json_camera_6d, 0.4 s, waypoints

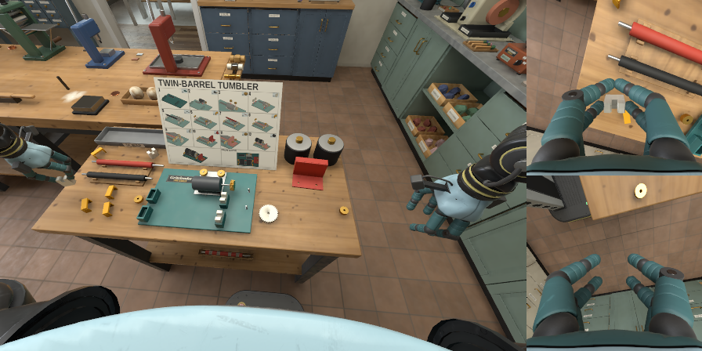R 361 97 432, 0 58 81, 29 -78 56, 35, tips 19 -26 131, 19 26 131, -19 26 131, -19 -26 131. L -635 -9 603, -4 43 90, 97 -21 15, 0, tips 18 7 130, 19 -6 130, -19 -22 131, -19 23 131. Base. Camera 583, 0 -58 -81
{"right": {"position": [0.361, 0.097, 0.432], "rotation": [-0.958, -0.234, 0.167, 0.288, -0.778, 0.558], "gripper": 0.035, "thumb": [0.019, -0.026, 0.131], "index": [0.019, 0.026, 0.131], "middle": [-0.019, 0.026, 0.131], "ring": [-0.019, -0.026, 0.131]}, "left": {"position": [-0.635, -0.009, 0.603], "rotation": [-0.249, -0.878, 0.408, 0.967, -0.207, 0.146], "gripper": 0.000, "thumb": [0.018, 0.007, 0.130], "index": [0.019, -0.006, 0.130], "middle": [-0.019, -0.022, 0.131], "ring": [-0.019, 0.023, 0.131]}, "base": [0.000, 0.000, 0.000]}

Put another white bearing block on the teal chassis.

{"right": {"position": [0.361, 0.097, 0.432], "rotation": [-0.958, -0.235, 0.167, 0.288, -0.778, 0.558], "gripper": 0.035, "thumb": [0.019, -0.025, 0.131], "index": [0.019, 0.026, 0.131], "middle": [-0.019, 0.026, 0.131], "ring": [-0.019, -0.026, 0.131]}, "left": {"position": [-0.574, -0.004, 0.568], "rotation": [-0.534, -0.763, 0.364, 0.842, -0.442, 0.308], "gripper": 0.000, "thumb": [0.018, 0.006, 0.130], "index": [0.019, -0.004, 0.129], "middle": [-0.019, -0.016, 0.130], "ring": [-0.019, 0.017, 0.129]}, "base": [0.000, 0.000, 0.000]}
